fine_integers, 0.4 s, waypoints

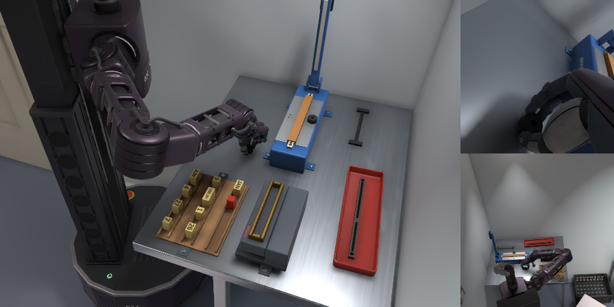R 391 -166 19, 0 0 -100, 46 89 0, 18, tips 13 24 104, 21 55 105, 5 55 105, -8 34 52, -17 33 47. Base. Camera 350 -996 778, 0 73 -68, 100 1 0
39101,-16649,1877,-7479,-30482,-32,1824,1267,2427,10384,2077,5480,10508,521,5543,10487,-837,3352,5192,-1726,3301,4680,0,0,0

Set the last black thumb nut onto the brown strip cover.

39209,-16643,5430,-7481,-30488,-42,361,1387,4167,9784,1906,4552,10241,500,4683,10182,-833,3347,4935,-1735,3304,4432,-5,2,2
